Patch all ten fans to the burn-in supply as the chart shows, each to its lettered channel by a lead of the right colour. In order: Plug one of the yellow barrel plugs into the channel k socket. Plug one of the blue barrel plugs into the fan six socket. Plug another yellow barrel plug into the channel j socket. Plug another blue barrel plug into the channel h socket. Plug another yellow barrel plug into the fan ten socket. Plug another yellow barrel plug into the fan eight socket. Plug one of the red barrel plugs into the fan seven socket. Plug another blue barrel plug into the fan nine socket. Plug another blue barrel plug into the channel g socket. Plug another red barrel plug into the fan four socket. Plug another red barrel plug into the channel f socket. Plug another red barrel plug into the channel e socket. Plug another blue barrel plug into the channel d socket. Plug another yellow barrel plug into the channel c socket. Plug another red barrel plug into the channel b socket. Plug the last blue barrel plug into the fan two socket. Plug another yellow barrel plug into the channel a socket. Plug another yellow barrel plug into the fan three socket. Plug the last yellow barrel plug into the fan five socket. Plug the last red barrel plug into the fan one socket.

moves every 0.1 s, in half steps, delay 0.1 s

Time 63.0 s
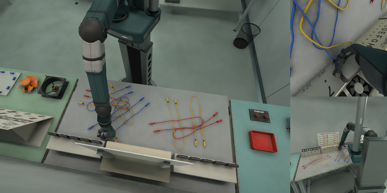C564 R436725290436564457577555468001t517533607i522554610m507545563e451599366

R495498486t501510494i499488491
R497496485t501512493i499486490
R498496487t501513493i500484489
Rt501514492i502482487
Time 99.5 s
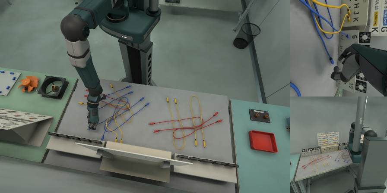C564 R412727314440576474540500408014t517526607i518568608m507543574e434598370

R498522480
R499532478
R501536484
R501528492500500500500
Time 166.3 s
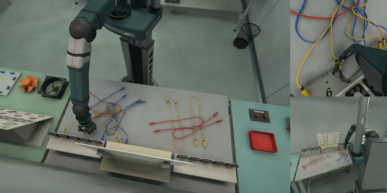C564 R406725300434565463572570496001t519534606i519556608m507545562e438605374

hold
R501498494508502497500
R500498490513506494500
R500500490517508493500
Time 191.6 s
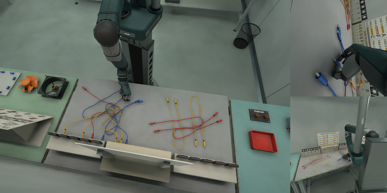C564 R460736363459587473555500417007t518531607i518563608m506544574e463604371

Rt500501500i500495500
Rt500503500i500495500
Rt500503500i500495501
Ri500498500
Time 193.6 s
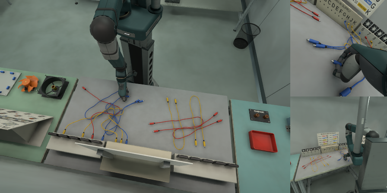C564 R466737365517598495475499403001t517534606i519557607m506544567e460601371

R509502499486540466500
R507502500483536466500
R506502498481532469500
R503502498483524475500
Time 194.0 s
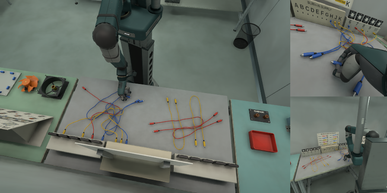C564 R469737364540588474445499416001t517534606i519557607m506544568e461610371

R502504499486518480500t501502499i501497499m500500499
R502504499488514484500
R502502499492508489500
R502502499495504493500
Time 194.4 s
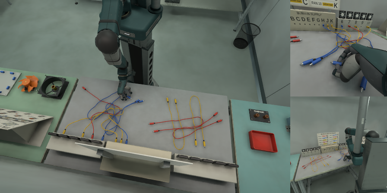C564 R470737363547580462437500423001t518534606i519557607m506544567e461616370

R500502500498502497500i500497499
hold
hold
hold
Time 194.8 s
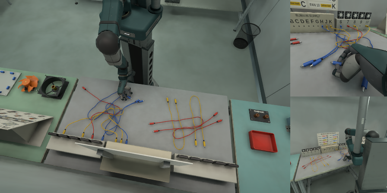C564 R470737363547579461436500423001t518534606i519557607m506544567e461617371

Rt500506497i501494497
R500498500t501511494i502489494
R498486501t501515492i503486492m500501498
R493470497500502500500t501513493i502488493
R478458486500506500500t500509496i501492496m500500497
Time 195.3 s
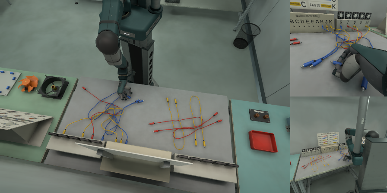C564 R470735363547579461436500423000t518534606i519556607m506544566e461616370

R457452474500512500500t500506497i501494497m500501498
R434456458497520500500m500501498
R414464448497524500500
R405472442499524498500
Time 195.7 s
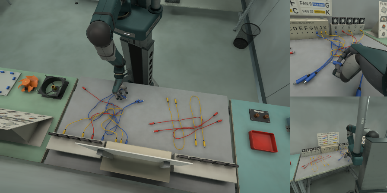C564 R459725356543578455427500431001t518534606i519556607m506545563e450601372

R404476443499524498500t501508496i501493496
R402480442497522500500t501509496i501492496
R401484443498520501500t501511495i502490495
R400486441500520500500t501512494i502489494
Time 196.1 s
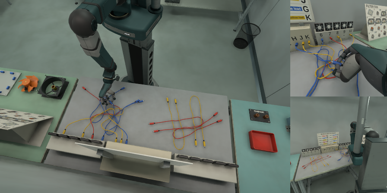C564 R441721345536577448418500443001t518534606i519556607m506545563e440595375

R401486443499518498500t501514493i501488492
R401488443497518500500t502515491i499486490
R398492442498516501500
R398496442498514501500
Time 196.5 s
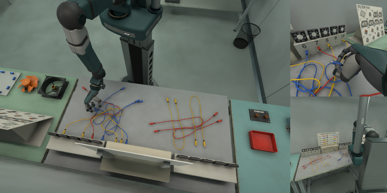C564 R420718331529576442411500455001t518535607i520556608m506545563e430592380

R398498442498514501500i502486491
R399504444500514500500
R406506446499514498500
R428510458501518484500
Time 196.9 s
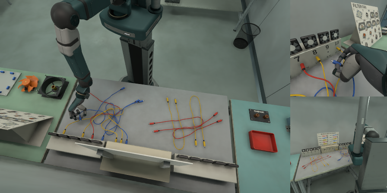C564 R396718316523576439406500465000t518535606i519556608m506545563e421597383

R458510468505524469500
R487510482509530457500
R509510491513536449500
R515510494517540448500
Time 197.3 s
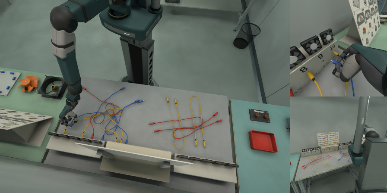C564 R389720310528573437404521481000t519535606i519556608m506545563e420598383

R517508496518540453500
R515506494515536462500
R513508494515530472500
R508512487512520482500
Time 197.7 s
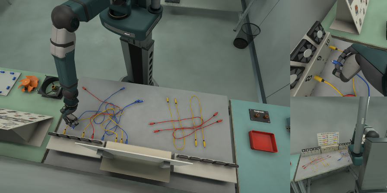C564 R394722308534569436418555516000t519535606i519556608m506545563e423597381

R503516480508512487500
R499514481t501514493i502487492
R498510487t501512494i502488493
R500506493500500500500t501514493i502487492
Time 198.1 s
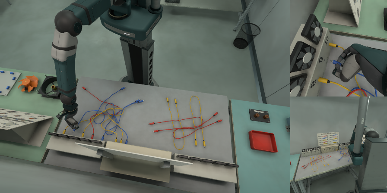C564 R394725304535569437424560525000t518535606i519556608m506545563e424602380

Rt500510495i502490494
R500500500t500507497i502493496m500500499
hold
hold
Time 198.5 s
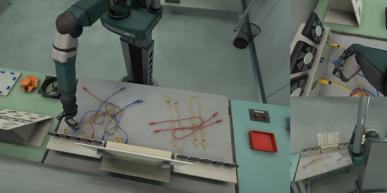C564 R394726304535569437425561525000t518535606i519556608m506545563e424603380

hold
hold
R499500496504492502500
R499500491508486501500
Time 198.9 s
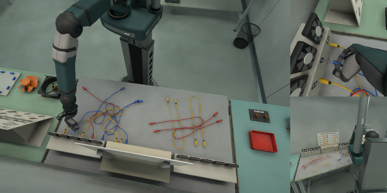C564 R394725304535569437425561525001t518535607i520556608m506545562e424603380

R496498488511482502500
R496498488511482502500
R496498488508488501500
R498500487503494500500
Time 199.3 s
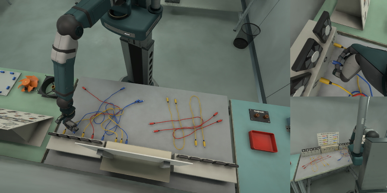C564 R394725302540574447421558520001t518535607i520556608m506545562e424605380

R498500487
R498498487500498500500m500500501
R498498487i500492496
R498498487t501509496i501491495
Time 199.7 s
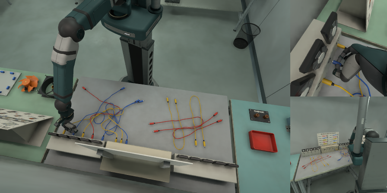C564 R393726300542575449420557519001t518535606i520556608m506545562e424608380

Rt501510495i501489494
Rt502512494i502488493
Rt503513493i502487492
Rt503514492i503486491
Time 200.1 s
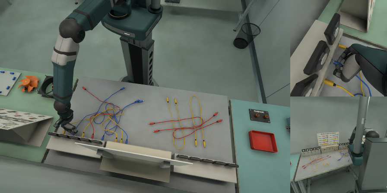C564 R393725299542575449420557519000t516535606i518556609m506545563e424609380

Rt503515491i503485490
hold
Rt503515492
R498498494501496502500
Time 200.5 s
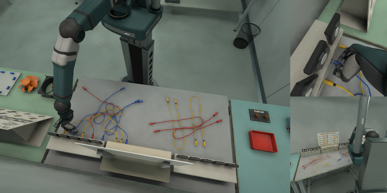C564 R393725299542575449420557519000t517536606i519556609m506545563e424609380

R497496492504492502500
R496496491503496500500
R496496488500506497500
R497498485499512496500
